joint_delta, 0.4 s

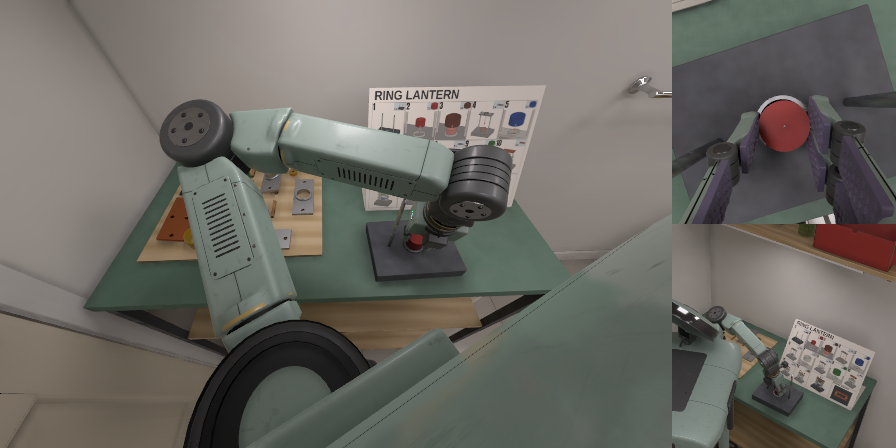R joints -5 107 71 139 85 92 -96, 394 -327 68, 27 -22 -94, -65 -76 -1, 35. Torso joints 618. Base. Head -27 52. Camera 223 -34 480, 55 -28 -79, -45 -89 0

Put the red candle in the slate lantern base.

R501497511504510495496494 B500500500
